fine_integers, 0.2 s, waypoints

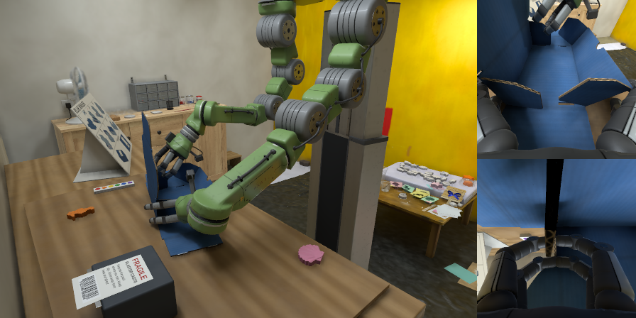R 583 -81 69, 71 0 -71, 0 100 1, 0, tips 18 -9 130, 18 5 130, -18 4 129, -18 -6 129. L 541 113 40, -4 -91 -41, -100 5 0, 126, tips 18 101 127, 18 -103 128, -18 -96 133, -18 96 133. Base. Camera 719 849 442, -39 -86 -34, -91 42 -2
58309,-8112,6930,65,23561,63,0,1777,-865,13026,1842,518,13026,-1842,386,12919,-1842,-613,12940,54100,11277,3960,14745,-15418,9480,12610,1824,10108,12689,1842,-10289,12807,-1842,-9598,13255,-1842,9600,13254,0,0,0

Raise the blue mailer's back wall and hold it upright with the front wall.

58240,-8106,6402,20,23583,32,0,1875,737,11839,1842,-1976,11027,-1842,-1816,11121,-1842,1585,11143,54383,11102,3870,14793,-15430,9453,12610,1832,10058,12731,1842,-10282,12850,-1842,-8398,14055,-1842,8400,14054,-5,-12,2
